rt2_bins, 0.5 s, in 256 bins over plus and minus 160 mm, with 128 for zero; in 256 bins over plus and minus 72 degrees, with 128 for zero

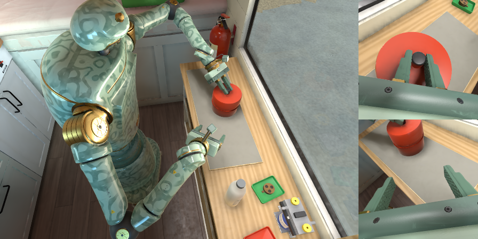R 492 -117 186, 36 77 -53, 90 -43 0, 86. L 580 157 137, 59 -55 -59, -69 -73 0, 22. Base. Camera 419 -558 901, -6 57 -82, 100 7 -3

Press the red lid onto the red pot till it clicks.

0 128 128 128 128 128 128 55 127 128 113 128 128 128 253 128 128 128
